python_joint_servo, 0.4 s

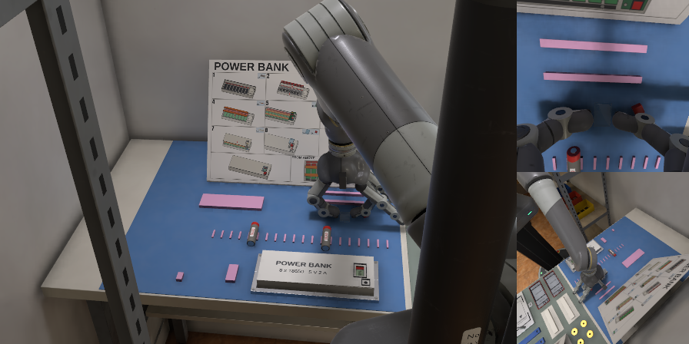R joints -17 61 -31 86 22 52 71, 668 -56 7, -2 -5 -100, -38 -93 5, 22, tips 0 -24 158, 30 125 157, 0 22 160, -30 125 157. Torso joints 819. Base. Camera -308 340 860, 80 -17 -57, -24 -97 -5
arm.servo_j([-0.304, 1.060, -0.549, 1.507, 0.392, 0.900, 1.242])
arm.gripper.move(0.022)
arm.move_thumb(0.000, -0.024, 0.158)
arm.move_index(0.030, 0.125, 0.157)
arm.move_middle(0.000, 0.022, 0.160)
arm.move_ring(-0.030, 0.125, 0.157)
torso.move(0.819)
base.move(0.000, 0.000, 0.000)

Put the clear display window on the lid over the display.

arm.servo_j([-0.304, 1.063, -0.547, 1.509, 0.398, 0.891, 1.243])
arm.gripper.move(0.013)
arm.move_thumb(0.000, -0.019, 0.158)
arm.move_middle(0.000, 0.017, 0.160)
arm.move_ring(-0.030, 0.124, 0.157)
